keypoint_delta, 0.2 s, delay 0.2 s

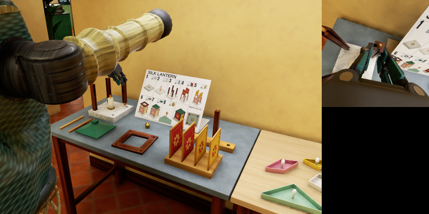R -234 502 1509, 30 80 52, 87 0 -50, 21. Base. Camera 718, 0 41 91, 100 0 0

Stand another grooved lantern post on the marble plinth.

R512513509519499491482499512 B500500500
